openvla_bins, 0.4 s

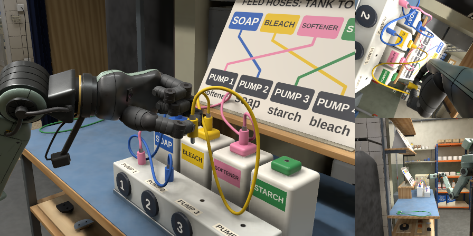R 35 8 583, 91 30 -27, 37 -34 87, 3, tips 23 39 128, 25 69 130, 8 54 76, -14 51 67. Base. Camera 443, 0 -95 -32

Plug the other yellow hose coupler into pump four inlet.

174 189 128 128 128 128 0 128 128 128 128 128 128 128 128 128 128 128 128 128 128 128
